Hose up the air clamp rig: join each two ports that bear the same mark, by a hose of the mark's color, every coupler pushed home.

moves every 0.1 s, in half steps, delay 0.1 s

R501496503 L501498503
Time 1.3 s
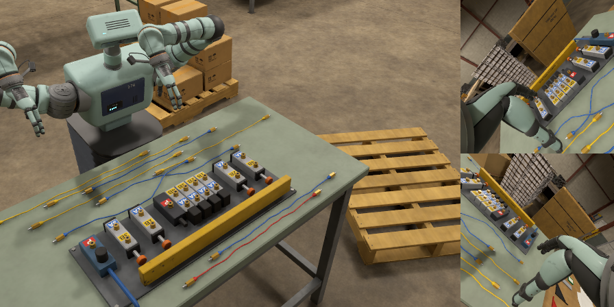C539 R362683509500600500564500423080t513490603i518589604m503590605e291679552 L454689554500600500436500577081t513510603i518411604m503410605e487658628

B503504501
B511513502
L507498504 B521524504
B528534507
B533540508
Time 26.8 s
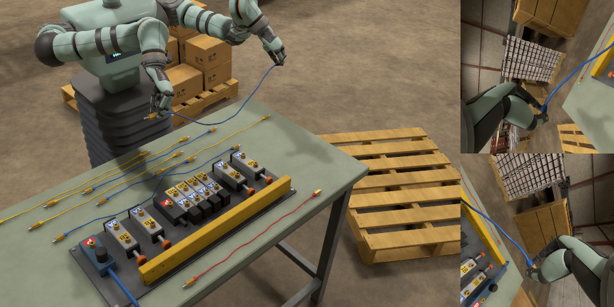C539 R456655484466589470566500425004t513528604i513551605m505538553e383630523 L541655559534589530433500575002t514471604i513449605m505462553e507659623

Re510524495 Lm500500501
Re516550491
Re524560492
Rt501509497i501491497e527562494
Rt501511497i502490497e531562501
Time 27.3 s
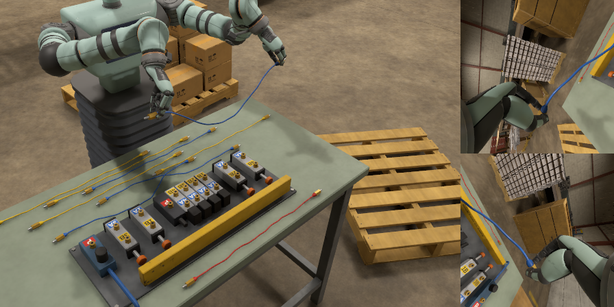C539 R456655484466589470566500425004t513528604i513551605m505538553e385638521 L541655559534589530433500574003t514471603i513449605m505463553e507659623

Rt501512496i502488496m500500499e534564506
Rt501513495i502487495e538560512
Rt501515495i502485495e541554517
Rt502515494i503485494e544552523
Re538540523
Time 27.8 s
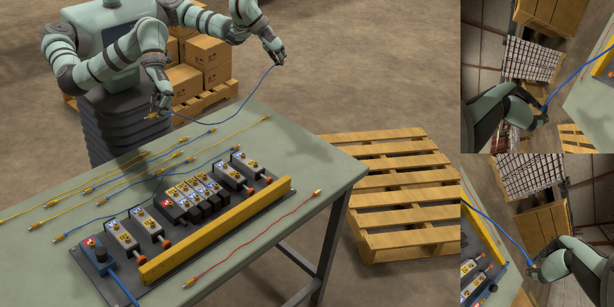C539 R456655484466589470566500425002t513529604i513550605m505538553e394655523 L541655559534589530433500574003t514471603i513449605m505462553e507659623

hold
hold
Rt501512496i501489496
Rt501507498i500493498
Ri500494498
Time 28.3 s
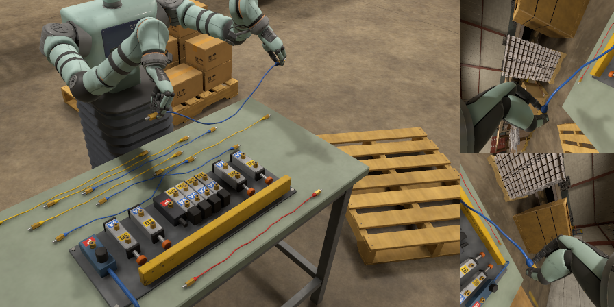C539 R456655484466589470566500425002t513529604i514550605m505538552e399660526 L541655560534589530433500575003t514471603i513449605m505462553e507659623

R491512513501502496500m500500501 L489512509496500502500
R480536528504504490500t500507498 L477532520491498508500
R473560543507504483500 L462554531485496511500t500493498
R464578556511506478500t500509497i501491497 L451572537480494514500t500491498i501508498
R458590562513508477500t501511497i501490497 L446582543477494517500t500490497i501510497e521572564
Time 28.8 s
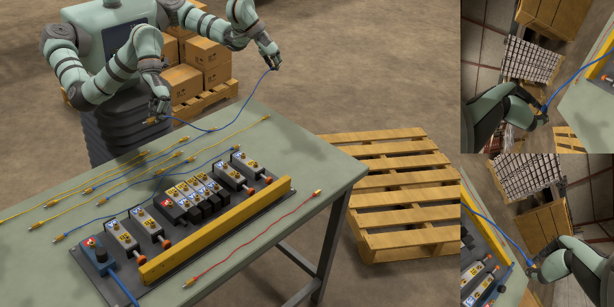C539 R453663489472592473565497424003t513528604i513551605m505538553e396672526 L537663563529593524432502574003t514471604i513449605m505462553e509668627

R457592563513510474500t501512496i502488496e428588500 L442586545477494517500t501488496i502512496m500500499e537542591
R457594566513510474500t501514495i502487495m500500499e393554482 L440590546477492520500t501487495i502514495e527544591
R457598566514508475500t501515494i502485494e386542487 L440592546479492521500t501485495i503515495
R457600563517508475500i502485494e403560513 L440592543477494520500
R457600563517508475500 L442592542477494520500
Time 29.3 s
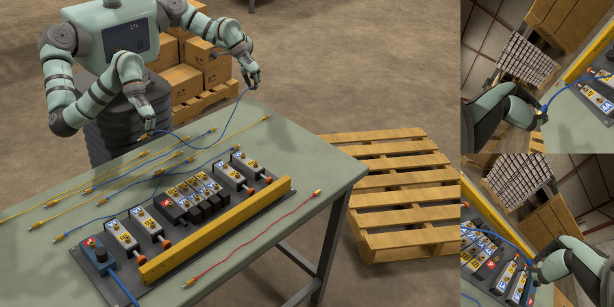C539 R443690506494599484557490418002t513529604i513550605m505538553e373694526 L521688574514599504427507568002t513471604i513449605m505463553e514686648

R459598565514508475500 L443592543477494520500
R461596565514508475500e418586571 L445592544476494518500e445594577
R465594563514508472500t501514495i502486495e415576580 L445590544476494518500t502487495e433590582
R474590560517510469500t501511497i502489497 L443588543476494518500t501491497i500510497
R516554539518510465500t500508498i501492498 L448570513473492521500t501493497i500508497
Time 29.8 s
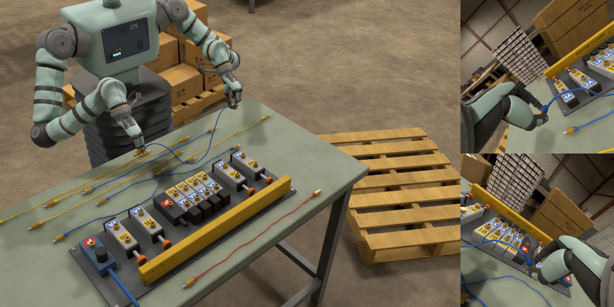C539 R433718524519598497547488413002t513529604i513550605m505538552e349716542 L505714585497598481422509562002t513470604i515449606m505463552e501712671

R571506510518512462500t500506498i501494498 L459542471467492525500t501494498i500506498
R606480490519512461500t501508498i501492498 L472514432465492528500i500507498m500500501
R615470482519512461500t501510497i501491497 L483488405465490528500t501491497i500508497
R610472467519512458500t501512496i502489496 L489474392463490526500t501490497i501510497
R602480446519512458500t501513495i502487495e557490490 L491468390462490525500t501488496i502512496
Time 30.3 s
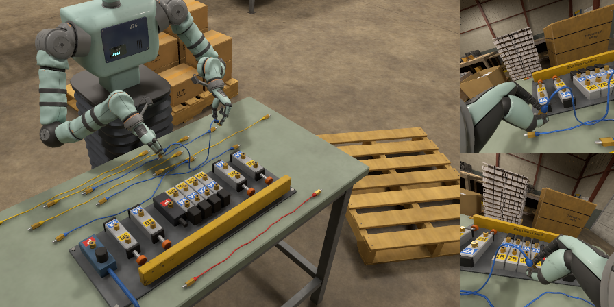C539 R453721527553585510533490406003t513528604i513551606m505538552e356723550 L494723573478584451415508552003t513471604i513449606m505463553e488723673

R591488431517512459500t502515495i503486495e553484486 L502474395462490525500t501486495i502513495m500500499
R586494421517512459500t502516494i503485494e554484487 L524484398463490526500t502485495i503515495
R578510427516512461500e551488494 L536508411466492523500
R564530440514512467500e544492504 L536534433470492519500
R542542462510508474500 L525544460480494514500
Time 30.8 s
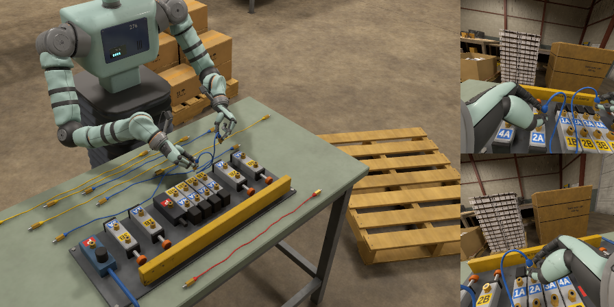C539 R479720509581557515520497402002t513529604i514550605m505538552e372720548 L498720544466556425410502543002t513471604i514449606m506463552e483724656

R516546485506506484500 L510546485488496508500
R500532497 L500532500t501486495
Rt502512496i501488496 Lt501491497i500510497
R499498501t502507498i500493498 L497498500499500501500t500494498i499506498
Rt501506498i499494498 Lt501494498m500500501
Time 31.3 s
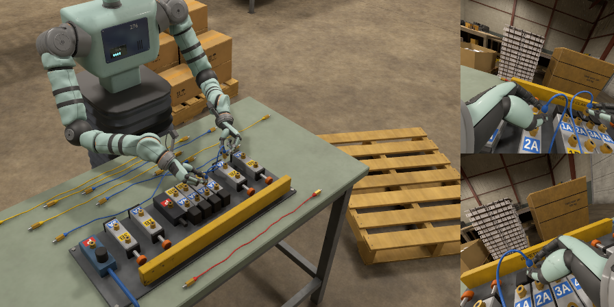C539 R485730504588545514516500401002t513529604i514550605m505538552e375721551 L501730538465546418408500540002t513471604i514449606m506463552e479726655

Rm500500501 Lt501494498
hold
R499496501499500499500t501507498
hold
hold
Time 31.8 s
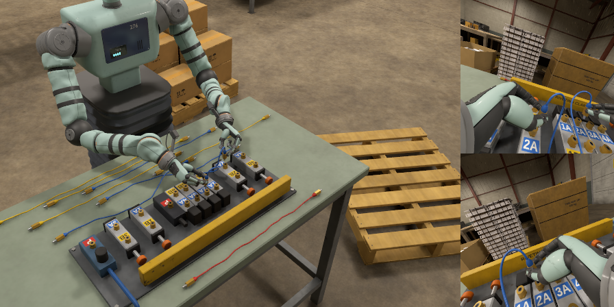C539 R485730504588545514515500401003t513528604i513551605m505538553e375721551 L501730538464545418408500540003t514471604i513449606m506463553e479726654

hold
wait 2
R497496500 L500496500
hold
hold
R499502501499500492500 L499502501491500498500
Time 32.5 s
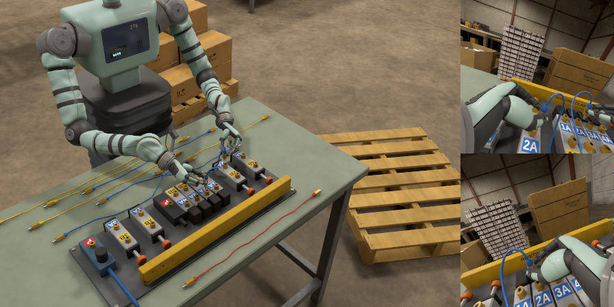C539 R485730504588545514515499401003t513528604i513551605m505538553e375721551 L501730538464545418408500540003t514471604i513449606m506463553e480725654

R500508500499500483500 L501508501484500497500
R500510500499500480500 L501510501483500498500
R500508500499500480500 L500510503483500498500
R499510501498500487500 L499510504
R499512501 L497510503
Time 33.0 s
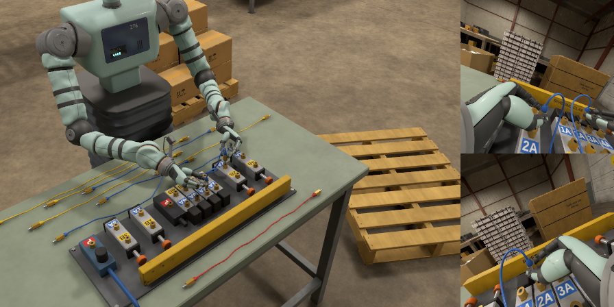C539 R485732503594533513515497401003t513528604i513551605m505538553e375723554 L502732538465535413408507540003t514471604i513449606m506463553e477727656

R499506501 L499508501
Lt499494498i501507498
hold
hold
R499502501504500498500t500509497i501491497 L499502501494500500500t500492497i502509497
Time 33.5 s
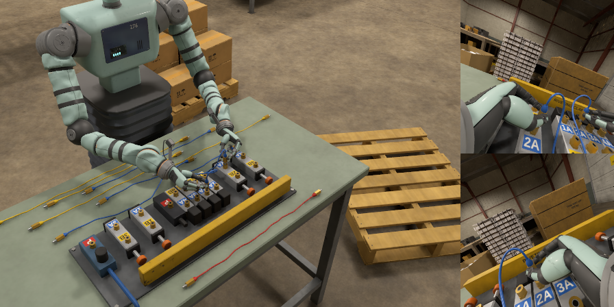C539 R485734503594531513515496401003t514528604i513551605m505538553e375723555 L501734538465534413408507540003t513471604i513449606m506463553e477727656

R499504501 L500506503492500501500
R499508501503500500500t500510497i502490497 L500508503t500490497i502511497
R499510501t500512496i502488496 L500510503t500487496i502512496
R500510500t500514495i503486495 L500510500t499485495i501515495
R500510500t499516494i502483493 L500510500t499484494i502517493
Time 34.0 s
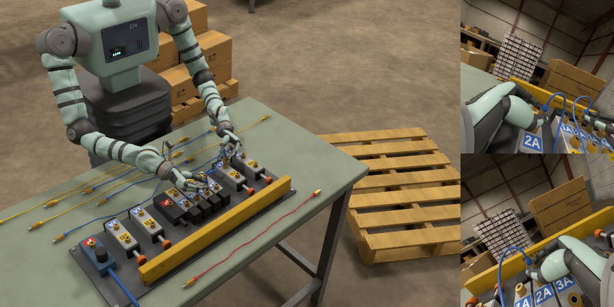C539 R485735503594530514515498401002t515529604i514550605m505538553e375723554 L501735538465530412408508539002t515471604i514449606m506463553e476728657

Rt499518493i503481492 Lt499483493i503519492
Rt498519492i503479491 L500502500t499481492i504522490
Li501521491
Rm500500499 L501498499
Lt499480492
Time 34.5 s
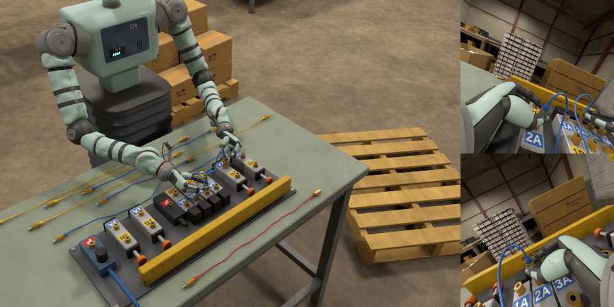C539 R485736503594530514515498401001t516530604i516550605m505538553e375723555 L501736538465531412408508539001t515470604i517450606m506463553e476728657

R500502500
R500502500499498501500t497521491i501478489
R500500500496492504500t497522490i501477488
R501500501492488509500t498522490i502476488
R503504500493484507500
